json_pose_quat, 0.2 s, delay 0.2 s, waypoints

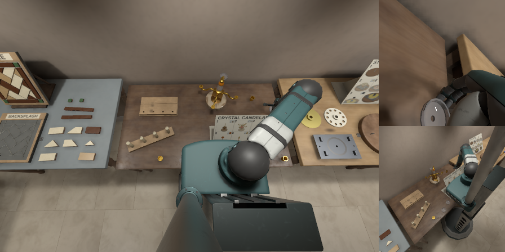R 508 -448 19, -12 -13 -98, 85 -53 -4, 53, tips 16 13 124, 24 82 125, 6 81 126. Base. Head 0 69. Camera -4 173 988, 36 0 -93, 0 -100 0
{"arm": {"position": [0.508, -0.448, 0.019], "rotation": [0.027, 0.869, 0.486, -0.086], "gripper": 0.053, "thumb": [0.016, 0.013, 0.124], "index": [0.024, 0.082, 0.125], "middle": [0.006, 0.081, 0.126]}, "base": [0.000, 0.000, 0.000], "head": [0.000, 1.200]}

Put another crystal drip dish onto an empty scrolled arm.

{"arm": {"position": [0.508, -0.448, 0.018], "rotation": [0.027, 0.869, 0.486, -0.088], "gripper": 0.036, "thumb": [0.016, 0.025, 0.123], "index": [0.023, 0.076, 0.125], "middle": [0.006, 0.076, 0.124]}, "head": [-0.002, 1.182]}
